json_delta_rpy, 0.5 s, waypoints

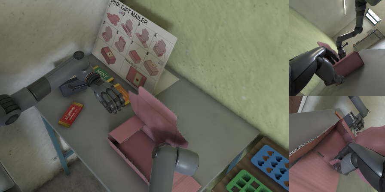R 559 -156 25, 24 -2 -97, 5 100 -1, 0, tips 17 40 123, 24 53 125, 6 53 123, -13 53 121. L 555 137 73, 0 -73 -68, -1 68 -73, 52, tips 17 -13 124, 27 -81 125, 6 -81 125, -16 -81 121. Base. Camera 138 -507 1024, 44 49 -75, 74 -68 0

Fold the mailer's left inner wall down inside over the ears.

{"right": {"position": {"x": -0.3, "y": -2.3, "z": -14.0}, "rotation": {"roll": -0.2, "pitch": 0.8, "yaw": 0.0}, "thumb": {"thumb_x": 3.8, "thumb_y": 25.5, "thumb_z": -11.7}, "index": {"index_x": -1.0, "index_y": -16.6, "index_z": -7.4}, "middle": {"middle_x": 0.0, "middle_y": -6.3, "middle_z": -2.9}, "ring": {"ring_x": 0.0, "ring_y": -2.7, "ring_z": -1.0}}, "left": {"position": {"x": 0.6, "y": -65.2, "z": 0.8}, "rotation": {"roll": 0.3, "pitch": 0.0, "yaw": 0.1}, "thumb": {"thumb_x": 0.1, "thumb_y": 0.4, "thumb_z": 0.0}, "index": {"index_x": 0.5, "index_y": -0.5, "index_z": 0.0}, "ring": {"ring_x": 0.4, "ring_y": -0.2, "ring_z": 0.0}}}
